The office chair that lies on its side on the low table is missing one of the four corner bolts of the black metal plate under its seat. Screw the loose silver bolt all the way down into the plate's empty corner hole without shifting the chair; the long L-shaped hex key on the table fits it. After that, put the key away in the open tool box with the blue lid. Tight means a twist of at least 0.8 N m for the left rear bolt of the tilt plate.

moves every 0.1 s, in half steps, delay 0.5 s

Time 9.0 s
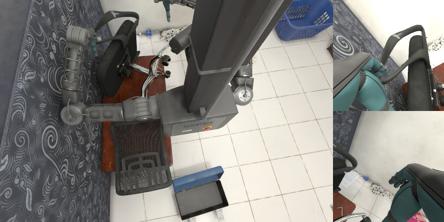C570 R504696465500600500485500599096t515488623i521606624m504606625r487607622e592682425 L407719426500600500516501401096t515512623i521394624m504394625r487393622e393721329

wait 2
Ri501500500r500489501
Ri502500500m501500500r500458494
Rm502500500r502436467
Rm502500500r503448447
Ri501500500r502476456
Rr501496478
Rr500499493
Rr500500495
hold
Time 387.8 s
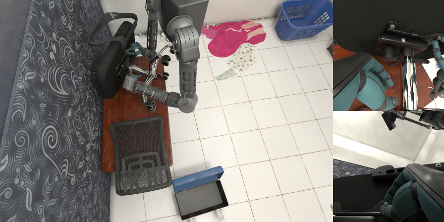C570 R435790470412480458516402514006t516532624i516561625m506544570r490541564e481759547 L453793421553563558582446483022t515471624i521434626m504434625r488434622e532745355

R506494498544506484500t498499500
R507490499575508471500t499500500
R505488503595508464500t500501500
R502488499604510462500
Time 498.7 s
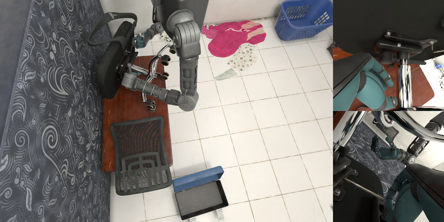C570 R445768470404484478523494403000t518538607i520551608m507545563r490543556e493729582 L453786421553563558582446483022t515472624i521434626m504434625r488434622e532738354

R503514526465496514500
R501510517476498509500
hold
hold
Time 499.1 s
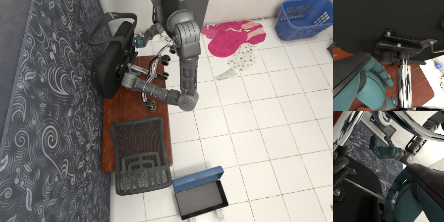C570 R446768471404481479524488404000t518538607i520551608m507545563r490543556e492729582 L453786421553563558582446483022t515472624i521434626m504434625r488434622e532738354

hold
R498508510485498504500
R500516516474498509500
R499514511478498508500
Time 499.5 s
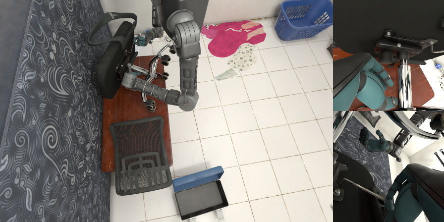C570 R447770476407470481527472408000t518538607i520551608m507545563r490543556e489733579 L453786421553563558582446483022t515472624i521434626m504434625r488434622e532738354

R497506503490500503500
hold
hold
R498508507487498506500
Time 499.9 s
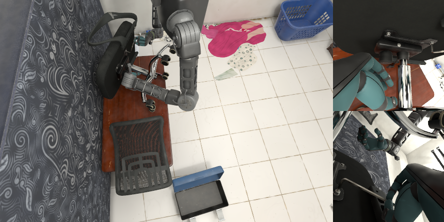C570 R447770477407467483529466410000t518538607i520551608m507545563r490543556e489734578 L453786421553563558582446483022t515472624i521434626m504434625r488434622e532738354

R499516514474498509500
R500520516466496513500
R502520514468496511500
R499514508478498508500
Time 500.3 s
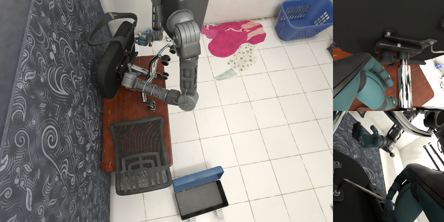C570 R448771478408463485530461413000t517538607i520551608m507545563r490543556e488736575 L453786421553563558582446483022t515472624i521434626m504434625r488434622e532738354

hold
hold
hold
R497510503487500503500
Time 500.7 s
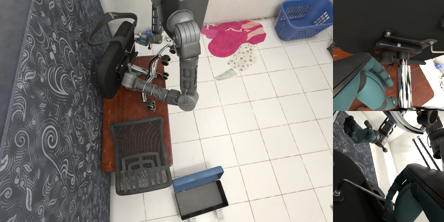C570 R449774481411455489535449422000t517538607i520551608m507545563r490543556e488740570 L453786421553563558582446483022t515472624i521434626m504434625r488434622e532738354

R498518510474498509500
R498524510466498513500
R498524507468498511500
R497516503478498508500
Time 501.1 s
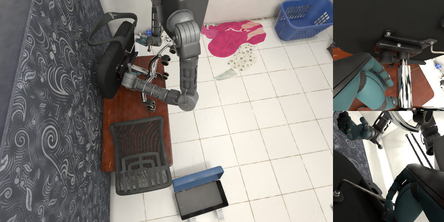C570 R449775482412453492537445425000t517538607i520551608m507545563r490543556e488743565 L453786421553563558583446483022t515472624i521434626m504434625r488434622e532738354

hold
hold
hold
R499500496
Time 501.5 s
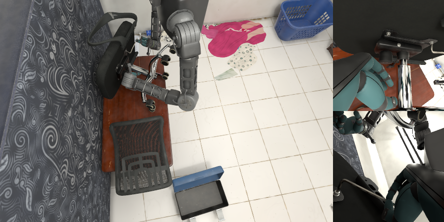C570 R450778485416447499542435436000t517538607i520551608m507545563r490543556e487747558 L453786421553563558582446483022t515472624i521434626m504434625r488434622e532738354

R503500495503500500500t504518488i503485489
R508498494504500499500
R509496492506500498500
R511494491507502496500
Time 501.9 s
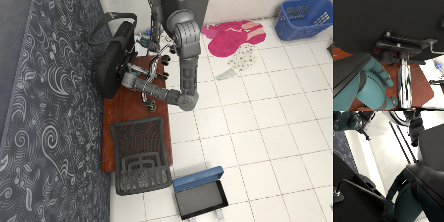C570 R450780486417444502544432441000t517538607i520551608m507545563r490543556e486750552 L453786422553563558583446483022t515472624i521434626m504434625r488434622e532738354

R511492491512502495500
R504486489522502492500
R498480488529502491500e511472553
R498476488534504490500e509466558
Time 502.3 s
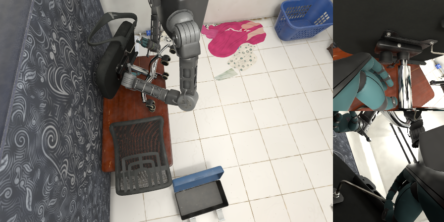C570 R450779485417445501544433439000t517538607i519551608m507545563r490543556e487749553 L453786421553563558583446483022t515472624i521434626m504434625r488434622e532738354

R500476487532504489500e497466555
R499478483534504487500e484466553
R496478480534502487500
R496480480534502487500
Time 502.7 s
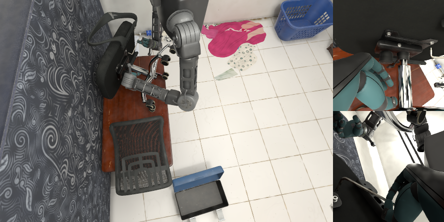C570 R452777482414449496540439432000t518538606i519551608m507545563r490543556e488747558 L453786421553563558583446483022t515472624i521434626m504434625r488434622e532738354

R495482481534504487500
R493484480532504489500
R492484478532502489500
R492486475532502489500
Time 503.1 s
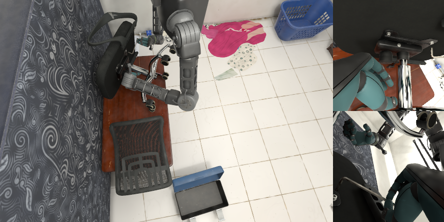C570 R451773479410458488533454418000t518538606i519551608m507545563r490543556e488741569 L453786421553563558583446483022t515472624i521434626m504434625r488434622e532738354

R492486475534504487500
R492488475532504489500
R492490475532504489500
R491494474534504487500
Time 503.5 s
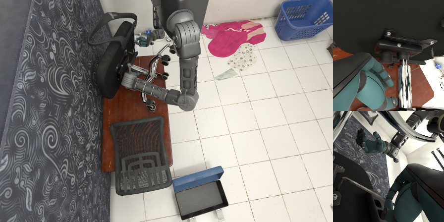C570 R450770475407469482527472408000t518538606i519551608m507545563r490543556e488734577 L453786421553563558583446483022t515472624i521434626m504434625r488434622e532738354

R490494472534504487500
R493496472534502487500
R493498472534504487500
R493500472534504487500
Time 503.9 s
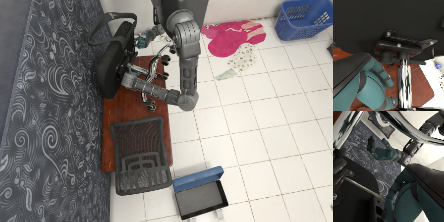C570 R448768469404481479523492403000t518538606i519551608m507545563r490543556e490730581 L453786421553563558583446483022t515472624i521434626m504434625r488434622e532738354

R491502474534504490500
R492504478529502491500
R492502481526502494500e560508450
R490502479528502493500
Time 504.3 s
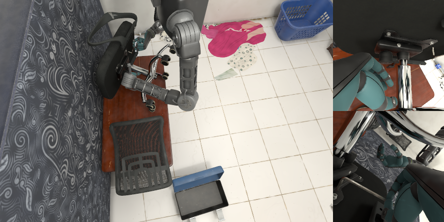C570 R446768464402495478521513403000t518538606i519551608m507545563r490543556e498729580 L453786421553563558583446483022t515472624i521434626m504434625r488434622e532738354

R491508476531502490500
R494512474534500490500
R497516474535500492500
R498518476536500493500
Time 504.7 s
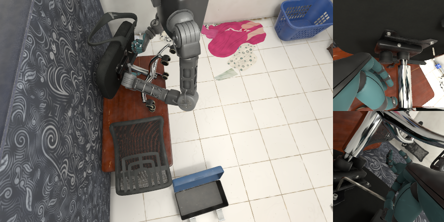C570 R444768458402507482520534408000t518538606i519551608m507545563r490543556e522731568 L453786421553563558582446483022t515472624i521434626m504434625r488434622e532738354

R496518477536500493500
R495518478536498493500
R493520480536498493500
R495522481536498493500
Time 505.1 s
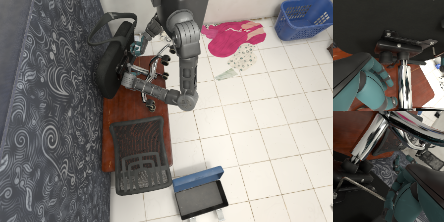C570 R443771454402517486521552417000t518538606i519551608m507545563r490543556e514739563 L453786421553563558583446483022t515472624i521434626m504434625r488434622e532738354

R494522484535498492500
R494522484535498492500
R494522487535498492500e471524446
R495518488528498493500e462520461
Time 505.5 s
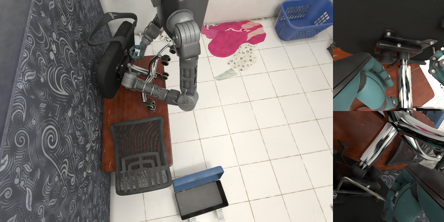C570 R442774450403523490524569431000t518538606i519551608m507545563r490543556e511744555 L453786421553563558583446483022t515472624i521434626m504434625r488434622e532738354

R496510495515498496500e473512481
Re492502494
hold
hold
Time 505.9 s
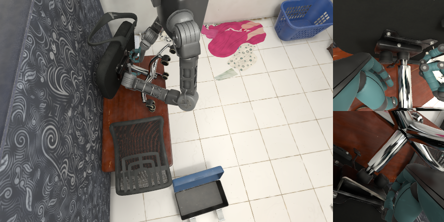C570 R441779447405530495528582450000t518538606i519551608m507545563r490543556e508749543 L453786421553563558583446483022t515472624i521434626m504434625r488434622e532738354

R496500501498498501500
R494498502498496504500
R495498504
R497498503
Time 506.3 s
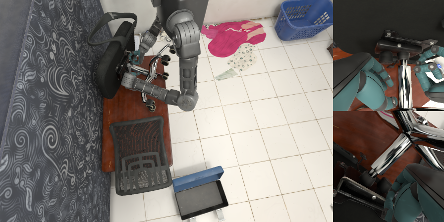C570 R440781446405533497531586459000t518538606i519551608m507545563r490543556e503752538 L453786421553563558583446483022t515472624i521434626m504434625r488434622e532738354

R496498501
R493500501
R494500502
R498502504
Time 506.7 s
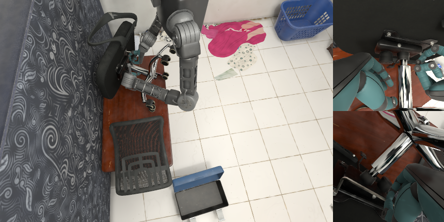C570 R440781446405531495530586459000t518538606i519551608m507545563r490543556e503752539 L453786421553563558583446483022t515472624i521434626m504434625r488434622e532738354

R498500504497502500500
R497500505496504498500
R494496508493504498500
R494492508489506499500
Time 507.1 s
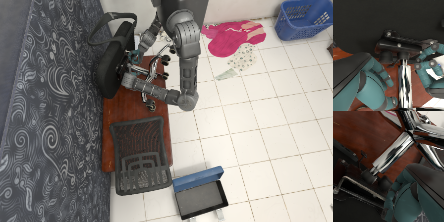C570 R439781446405531495530586459000t518538606i519551608m507545563r490543556e502752540 L453786421553563558583446483022t515472624i521434626m504434625r488434622e532738354

R492488509484508500500
R493486511480508501500
R495484512477508501500
R496484514477506501500
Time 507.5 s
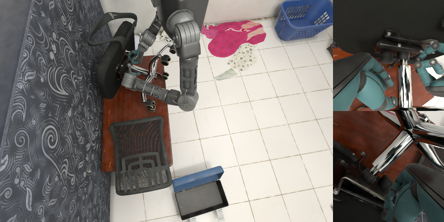C570 R438780447405532496530585456000t518538606i519551608m507545563r490543556e502752540 L453786421553563558583446483022t515472624i521434626m504434625r488434622e532738354

R496490511484504500500
R498498507493502501500
hold
R500502503
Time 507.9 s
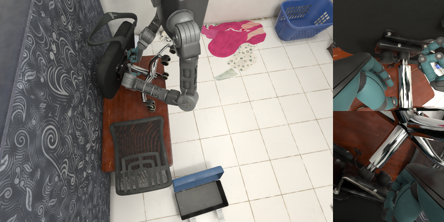C570 R437778448405531497528579445000t518538606i519551608m507545563r490543556e503751543 L453786421553563558583446483022t515472624i521434626m504434625r488434622e532738354

R500500506498500501500
R502492512485500504500
R504484520471500506500
R507480528462498511500
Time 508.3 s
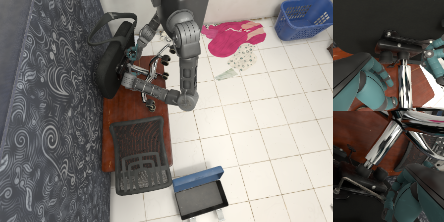C570 R437776449405530497526573437000t518538606i519551608m507545563r490543556e504749547 L453786421553563558583446483022t515472624i521434626m504434625r488434622e532738354

R509482526463498512500
R507490518476498509500
R502496509
hold
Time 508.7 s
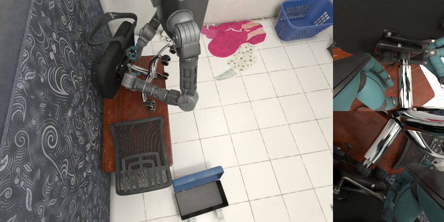C570 R437774450404528495524569432000t518538606i519551608m507545563r490543556e505748549 L453786421553563557583446483022t515472624i521434626m504434625r488434622e532738354

hold
R503496513485498504500
R506490523471498512500
R509488532462498514500
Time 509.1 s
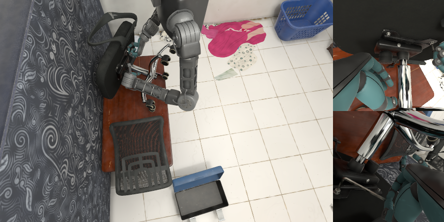C570 R439771454403521488521556420000t518538606i519551608m507545563r490543556e507742561 L453786421553563558583446483022t515472624i521434626m504434625r488434622e532738354

R509490529465496514500e596448506
R507496520478496508500e582462492
Re544482490
hold
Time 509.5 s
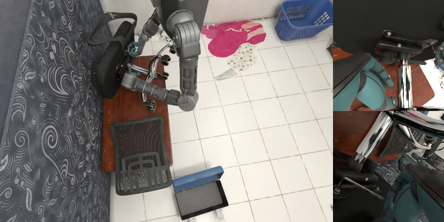C570 R439770455403518486521551416000t518538606i519551608m507545563r490543556e508740563 L453786421553563557583446483022t515472624i521434626m504434625r488434622e532738354

hold
hold
R499498508493500504500e515492496
R500500513487500506500e502488512
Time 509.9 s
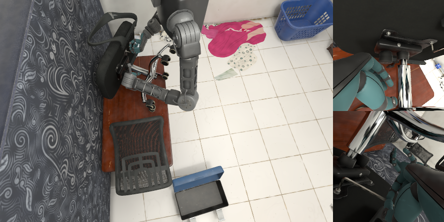C570 R441768459402508482520534408000t518538606i519551608m507545563r490543556e524731566 L453786421553563558582446483022t515472624i521434626m504434625r488434622e532738354

R504500515484498506500e463494536
R504500515482498507500e418502555
R504498520475498511500t503518487i503486490e385504565
R506500526468496511500e375498560
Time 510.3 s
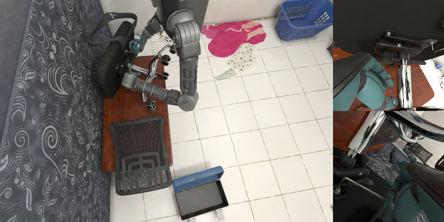C570 R441768459402507482520534408000t518538606i519551608m507545563r490543556e524731566 L453786421553563558582446483022t515472624i521434626m504434625r488434622e532738354

R505500522474496509500
R502500512
hold
hold
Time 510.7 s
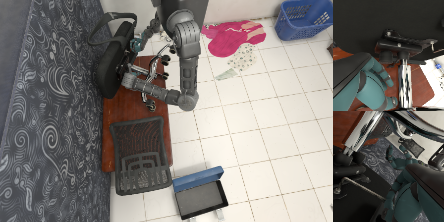C570 R442767462402501480519524405000t518538606i519551608m507545563r490543556e518729572 L453786421553563558583446483022t515472624i521434626m504434625r488434622e532738354

hold
hold
R503502513485498504500
R506504523471498512500
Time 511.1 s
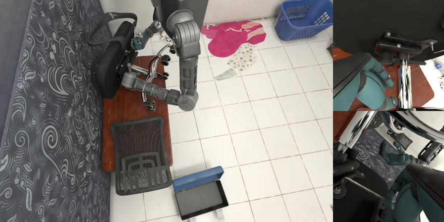C570 R443767465402493479520511403000t518538606i519551608m507545563r490543556e502729580 L453786421553563558583446483022t515472624i521434626m504434625r488434622e532738354

R509506532462496514500
R509508529463496512500
R507506518476496509500
R502502506
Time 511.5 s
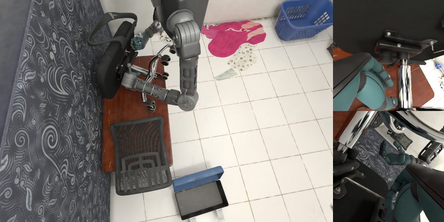C570 R443767466402493479520511403000t518538606i519551608m507545563r490543556e501729580 L453786421553563558583446483022t515472624i521434626m504434625r488434622e532738354

hold
hold
R502506512485500504500
R506510523469498510500
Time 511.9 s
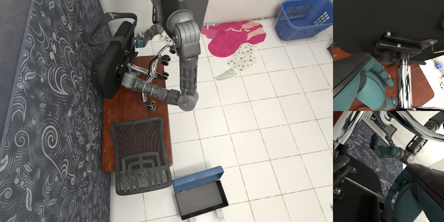C570 R445768472404478480523488403000t518538606i519551608m507545563r490543556e491730581 L453786421553563558583446483022t515472624i521434626m504434625r488434622e532738354

R507516528462496514500
R506516523463496512500
R504510515476498509500
hold
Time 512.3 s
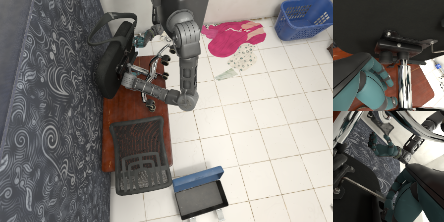C570 R445768472405477480523487404000t518538606i519551608m507545563r490543556e491730581 L453786421553563558583446483022t515472624i521434626m504434625r488434622e532738354

hold
hold
R501508510485500504500
R504516520469498510500
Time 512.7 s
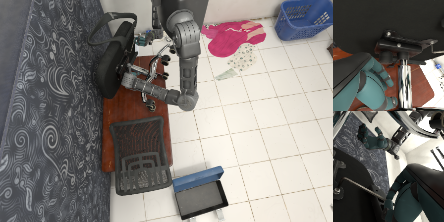C570 R447770477408465484528466410000t518538606i519551608m507545563r490543556e489734577 L453786421553563558583446483022t515472624i521434626m504434625r488434622e532738354

R505522522462496514500
R504522517465496514500
R502514512476498509500
hold
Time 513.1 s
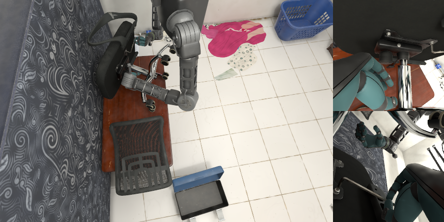C570 R447770478408464485528465411000t518538606i519551608m507545563r490543556e488735576 L453786421553563558583446483022t515472624i521434626m504434625r488434622e532738354

hold
hold
hold
hold
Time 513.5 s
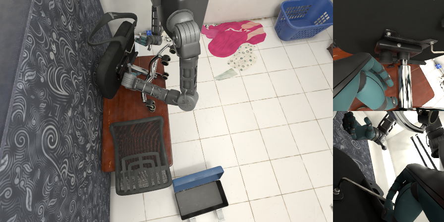C570 R449774482412453493535447422000t518538606i519551608m507545563r490543556e488742568 L453786421553563558583446483022t515472624i521434626m504434625r488434622e532738354

R497500500
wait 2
R500510506484498506500
R502522512469498510500
R502528512462496514500
R501526510463496512500e506534427
R498518507476498509500e510522447
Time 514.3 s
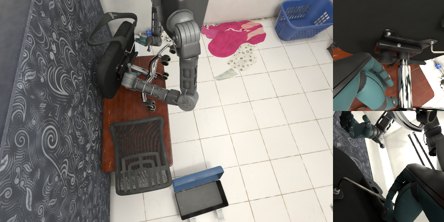C570 R449774482412452494535446423000t518538606i519551608m507545563r490543556e488743566 L453786421553563558583446483022t515472624i521434626m504434625r488434622e532738354

R497508500490500503500
hold
hold
R502500496
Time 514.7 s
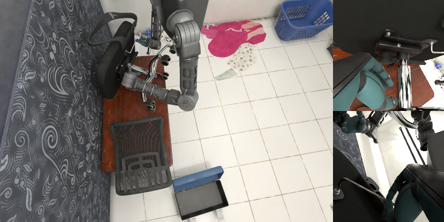C570 R449778485416446502541435436000t518538606i519551608m507545563r490543556e487749554 L453786421553563558582446483022t515472624i521434626m504434625r488434622e532738354

R506498495503502500500
R508498494504502499500
R509496492506500498500
R511494491507500496500
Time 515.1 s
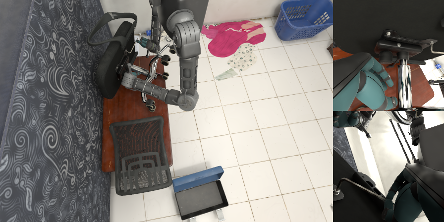C570 R449780486417444505543431441000t518538606i519551608m507545563r490543556e488750551 L453786421553563558583446483022t515472624i521434626m504434625r488434622e532738354

R508490491513502494500
R504484492522502492500
R501480489529502491500
R500478487532504489500
